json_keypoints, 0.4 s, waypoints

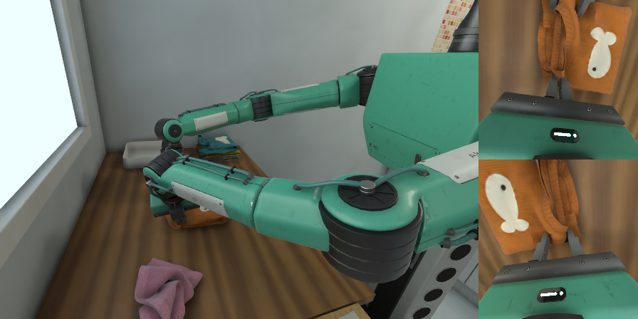R 728 -149 803, -11 19 -98, 98 17 -8, 38. L 704 -19 804, -9 -38 -92, -98 -15 15, 5. Base. Camera 643 503 1227, -15 -90 -41, -99 13 8
{"right": {"points": [741.8, -171.6, 920.4, 699.5, -154.2, 805.7, 756.8, -144.4, 800.8]}, "left": {"points": [714.6, 26.3, 914.9, 691.9, -20.6, 806.1, 716.7, -16.9, 802.3]}, "base": [0.0, 0.0, 0.000]}

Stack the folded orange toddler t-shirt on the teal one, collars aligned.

{"right": {"points": [747.0, -171.1, 920.0, 700.2, -153.7, 805.1, 771.7, -143.6, 800.3]}, "left": {"points": [714.5, 26.3, 914.8, 694.5, -20.3, 805.5, 714.1, -17.3, 802.5]}, "base": [0.0, 0.1, 0.000]}
